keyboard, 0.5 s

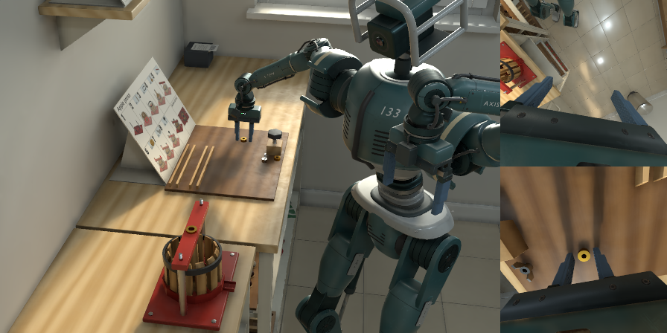R -9 1134 2053, -2 100 -1, -99 -2 15, 36. L 310 678 1023, 0 100 0, 59 0 -81, 110. Base. Camera 1158, 1 52 85, 100 -1 0

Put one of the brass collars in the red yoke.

R> f1 x36
